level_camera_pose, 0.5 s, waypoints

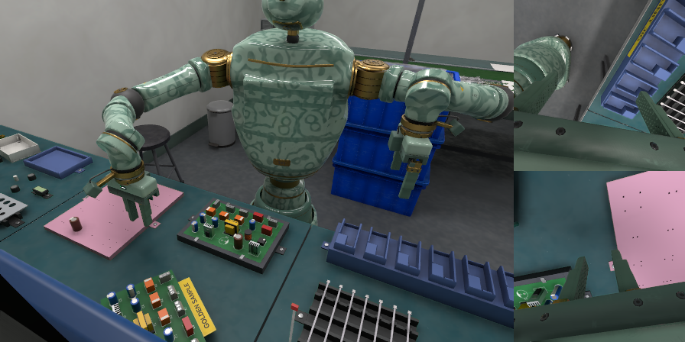R -277 509 573, 1 100 -1, -90 1 43, 34. L 346 403 605, 0 100 1, -21 1 -98, 110. Base. Camera 574, 1 54 84, 100 -2 0
R431627393501600499410501543034 L586601401500600501479501402110 B500500500

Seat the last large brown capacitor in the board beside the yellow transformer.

R384630400501600501410500544034
